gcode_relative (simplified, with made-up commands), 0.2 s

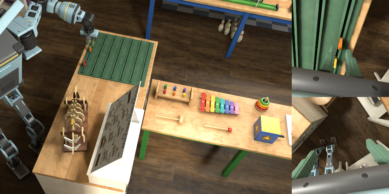R 433 -345 374, 0 0 -100, 0 -100 0, 110. L 76 669 87, -2 0 -100, -87 -50 2, 22. Base. Camera 1212 -321 1567, -31 50 -81, 77 64 9

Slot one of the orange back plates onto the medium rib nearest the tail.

T2 G91 G1 X-0.5 Y0.1 Z-5.4 A0.0 B-0.7 C-0.5 S21.7
